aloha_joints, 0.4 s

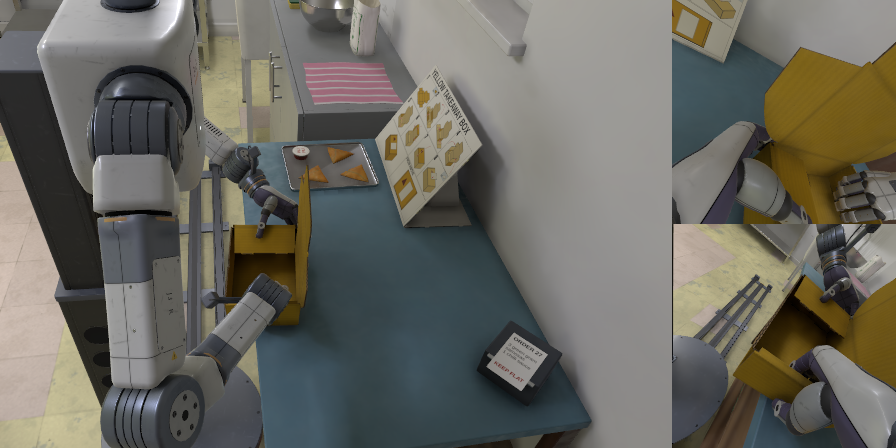R joints -1 46 -59 115 44 -41 -36, 223 -92 817, 0 0 -100, 9 100 0, 4, tips 15 38 122, 21 56 124, 4 57 123, -13 60 120, -28 58 109. L joints -27 39 -26 103 124 -22 -27, 284 105 876, -8 -94 -33, -98 1 19, 96, tips 16 8 123, 21 -105 124, 4 -107 125, -13 -107 121, -29 -105 102. Torso joints 864. Base. Camera 196 -827 1761, 17 73 -67, 99 -15 8
[-0.478, 0.686, -0.448, 1.798, 2.171, -0.376, -0.468, 1.00, 0.016, 0.008, 0.123, 0.021, -0.105, 0.124, 0.004, -0.107, 0.125, -0.013, -0.107, 0.121, -0.029, -0.105, 0.102, -0.017, 0.809, -1.026, 2.008, 0.763, -0.720, -0.628, 0.04, 0.015, 0.038, 0.122, 0.021, 0.056, 0.124, 0.004, 0.057, 0.123, -0.013, 0.060, 0.120, -0.028, 0.058, 0.109, 0.864, 0.000, 0.000, 0.000]

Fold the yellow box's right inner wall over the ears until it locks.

[-0.333, 0.992, -0.570, 1.906, 2.129, -0.329, -0.160, 1.00, 0.013, 0.008, 0.123, 0.021, -0.106, 0.124, 0.004, -0.106, 0.125, -0.013, -0.106, 0.122, -0.028, -0.105, 0.102, -0.018, 0.808, -1.027, 2.003, 0.759, -0.721, -0.628, 0.00, 0.018, 0.060, 0.112, 0.020, 0.044, 0.119, 0.004, 0.054, 0.122, -0.013, 0.059, 0.120, -0.028, 0.056, 0.109, 0.864, 0.000, 0.000, 0.000]
